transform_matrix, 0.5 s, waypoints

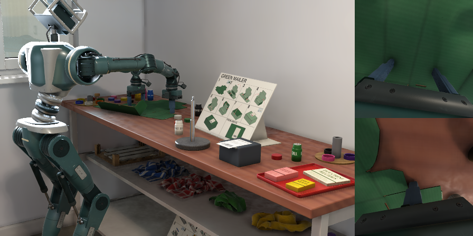R 618 -222 12, 0 -4 -100, 7 -100 4, 0. L 581 34 15, 0 0 -100, -100 -7 0, 99. Base. Camera -1303 -2071 577, 71 67 -22, 69 -73 1
right matrix: 0.997 0.071 -0.003 0.618 0.071 -0.997 -0.036 -0.222 -0.006 0.035 -0.999 0.012; gripper: 0.000
left matrix: 0.072 -0.997 0.001 0.581 -0.997 -0.072 -0.003 0.034 0.003 -0.001 -1.000 0.015; gripper: 0.099
base: 0.000 0.000 0.000

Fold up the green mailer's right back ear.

right matrix: 0.996 0.084 -0.006 0.624 0.084 -0.996 -0.028 -0.204 -0.009 0.028 -1.000 0.030
left matrix: 0.069 -0.998 0.000 0.579 -0.998 -0.069 -0.003 0.032 0.003 0.000 -1.000 0.000; gripper: 0.100
